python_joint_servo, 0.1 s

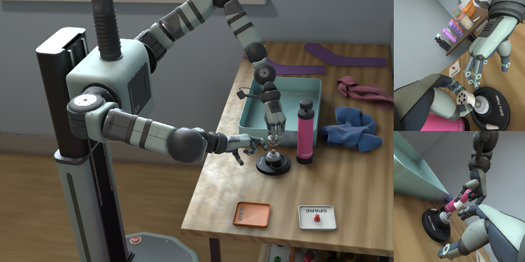R joints 90 13 50 119 -21 71 -82, 447 80 67, 44 25 -86, 75 42 51, 74, tips 13 -3 104, 20 84 106, 5 84 105, -9 34 56. L joints 130 30 21 109 -2 -9 -71, 502 133 105, 2 -4 -100, -54 84 -4, 25, tips 14 -20 105, 21 -57 105, 6 -58 105, -8 -36 47. Torso joints 670. Base. Camera 831 -1401 1158, -30 79 -54, 95 31 -7
right.servo_j([1.563, 0.235, 0.878, 2.078, -0.360, 1.236, -1.424])
right.gripper.move(0.074)
right.move_thumb(0.013, -0.003, 0.104)
right.move_index(0.020, 0.084, 0.106)
right.move_middle(0.005, 0.084, 0.105)
right.move_ring(-0.009, 0.034, 0.056)
left.servo_j([2.262, 0.532, 0.373, 1.904, -0.027, -0.153, -1.238])
left.gripper.move(0.025)
left.move_thumb(0.014, -0.020, 0.105)
left.move_index(0.021, -0.057, 0.105)
left.move_middle(0.006, -0.058, 0.105)
left.move_ring(-0.008, -0.036, 0.047)
torso.move(0.670)
base.move(0.000, 0.000, 0.000)

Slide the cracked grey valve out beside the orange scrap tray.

right.servo_j([1.532, 0.260, 0.933, 2.078, -0.300, 1.230, -1.427])
right.gripper.move(0.055)
right.move_thumb(0.013, 0.009, 0.104)
right.move_index(0.020, 0.074, 0.106)
right.move_middle(0.005, 0.073, 0.105)
right.move_ring(-0.009, 0.034, 0.055)
left.servo_j([2.311, 0.611, 0.322, 1.955, -0.050, -0.161, -1.296])
left.gripper.move(0.010)
left.move_thumb(0.016, -0.041, 0.098)
left.move_index(0.018, -0.047, 0.102)
left.move_middle(0.005, -0.046, 0.101)
